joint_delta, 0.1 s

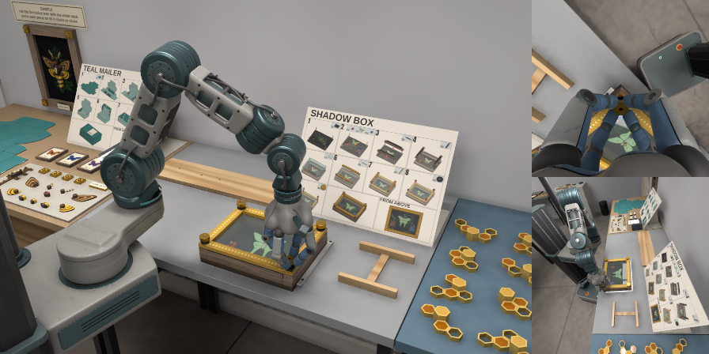R joints -17 79 21 112 0 47 -167, 387 -272 88, 0 0 -100, -26 97 0, 18, tips 0 -18 156, 19 0 157, 0 19 157, -18 0 157. Torso joints 574. Base. Camera -345 -940 846, 62 62 -48, 69 -72 -4

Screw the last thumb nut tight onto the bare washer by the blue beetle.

R500500505502500493500485t500513493i478500487m500479488r522500487 B500500500
